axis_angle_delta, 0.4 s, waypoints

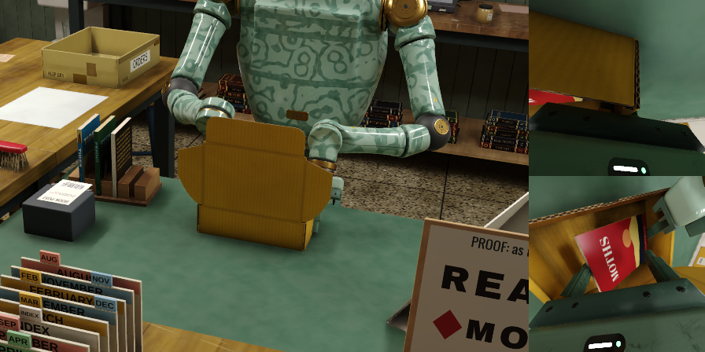R 498 -16 71, 0 47 -88, 1 88 47, 93. L 491 120 19, 51 0 -86, 0 100 0, 9. Base. Camera 2016 378 839, -88 -22 -41, -26 96 5

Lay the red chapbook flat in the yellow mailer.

right position: 0.0 -0.5 -4.2; rotation: -1.00 0.00 0.00 16.5; gripper: 9.7
left position: 0.0 0.0 0.0; rotation: 0.51 -0.86 0.07 0.2; gripper: 0.0
base: 0.0 0.0 0.0
